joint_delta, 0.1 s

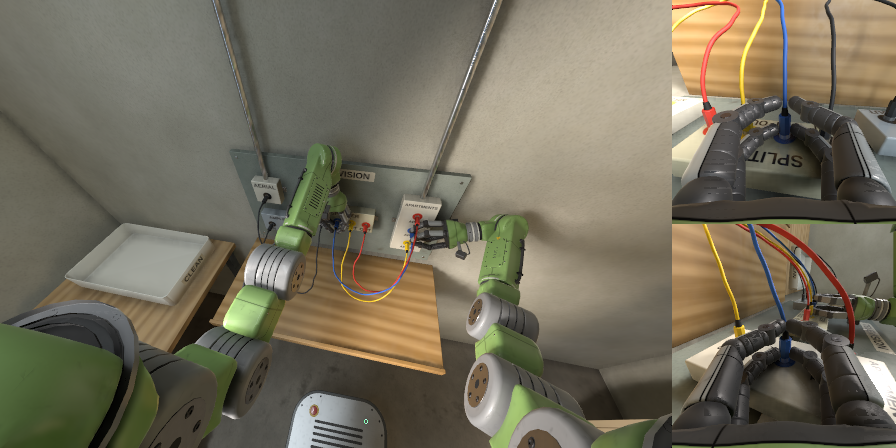R joints 22 33 20 41 125 -144 -40, 600 -170 253, 2 93 -37, -6 37 93, 0, tips 19 -4 146, 18 9 148, -18 12 146, -18 -11 145. L joints -8 24 60 27 133 142 43, 607 91 254, -2 -13 -99, 4 99 -13, 7, tips 19 12 145, 18 -11 145, -18 -14 145, -18 15 146. Torso joints 833. Base. Head 9 48. Camera 106 12 829, 66 11 -74, 16 -99 0

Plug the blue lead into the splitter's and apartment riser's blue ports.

R496536471479476525469500t499535474i500450457m500453463r500545465 L500510488497504496502523t500510501i500488501m500492502r500506501 B500500500 E501499
